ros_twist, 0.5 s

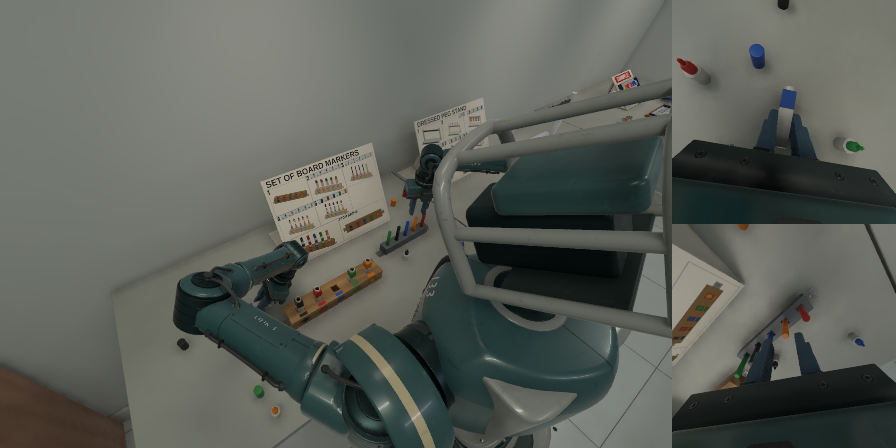R 463 -305 126, 0 0 -100, -48 -88 0, 30. L 483 273 33, 12 56 -82, 98 -21 0, 18. Base. Camera -17 331 811, 59 -38 -71, -54 -84 0

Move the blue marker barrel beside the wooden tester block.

right_twist: {linear: {x: 0.000, y: 0.000, z: 0.000}, angular: {x: 0.00, y: 0.00, z: 0.00}}
right_gripper: {position: 0.030}
left_twist: {linear: {x: -0.001, y: 0.000, z: -0.016}, angular: {x: -0.01, y: -0.01, z: 0.02}}
left_gripper: {position: 0.013}
cmd_vel: {linear: {x: 0.000, y: 0.000}, angular: {z: 0.000}}
